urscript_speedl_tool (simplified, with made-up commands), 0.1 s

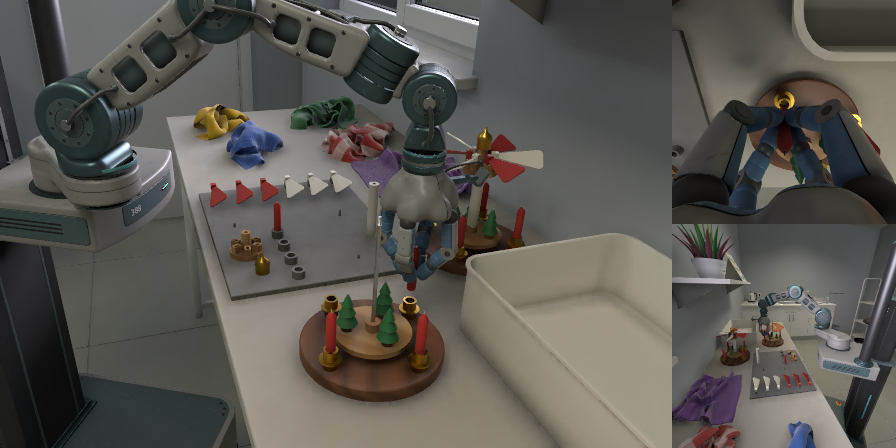R 128 451 751, 0 100 0, -44 1 -90, 8, tips 0 -14 158, 14 0 157, 0 14 159, -14 0 157. Base. Camera 563, 1 45 89, 100 -3 0

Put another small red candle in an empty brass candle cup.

speedl(in_tool([0.000, 0.000, 0.000, 0.00, 0.00, 0.00]), a=5)
rq_move(255)
set_thumb([0.000, 0.000, 0.000])
set_index([0.000, 0.000, 0.000])
set_middle([0.000, 0.000, 0.000])
set_ring([0.000, 0.000, 0.000])
set_base([0.000, 0.000, 0.00])
